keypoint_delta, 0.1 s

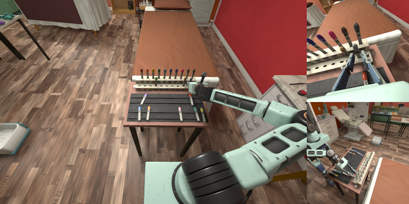R 267 635 646, 1 58 81, 100 0 -1, 27. Base. Camera 713, 0 80 61, 100 0 0

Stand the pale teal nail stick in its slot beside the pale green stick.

R501481487499524480499524481 B500500500
